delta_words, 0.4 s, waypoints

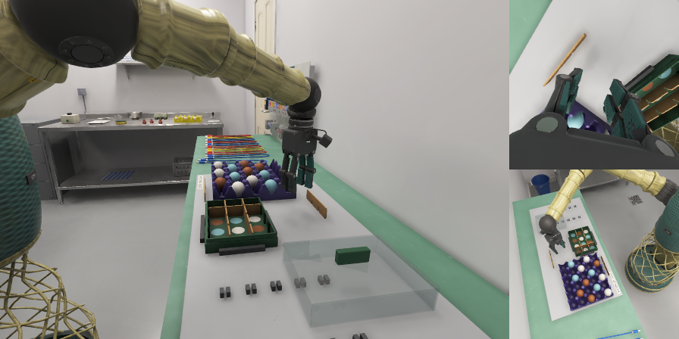R 116 250 683, -2 100 0, -80 -1 -60, 50. Base. Camera 355, 0 30 95, 100 0 0

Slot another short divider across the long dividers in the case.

R right 69 down 1 away 12 cw 27 tipright 1 B500500500
